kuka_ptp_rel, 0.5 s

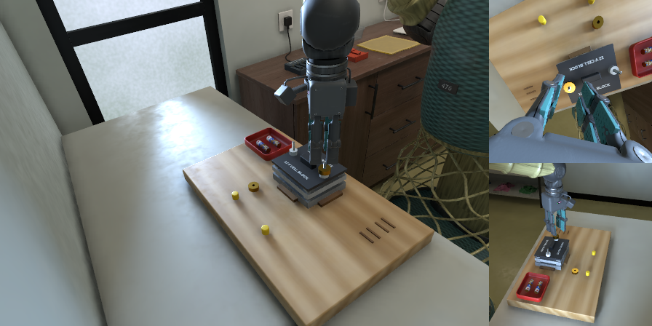R joints 133 3 54 89 -42 -67 88, 704 167 154, 0 0 -100, -45 -89 -1, 34. Torso joints 478. Camera 982 591 504, -22 -77 -60, -93 35 -11

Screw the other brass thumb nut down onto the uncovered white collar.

PTP_REL {A1 -7.68, A2 5.44, A3 7.79, A4 -4.47, A5 -10.08, A6 -8.20, A7 -49.49}
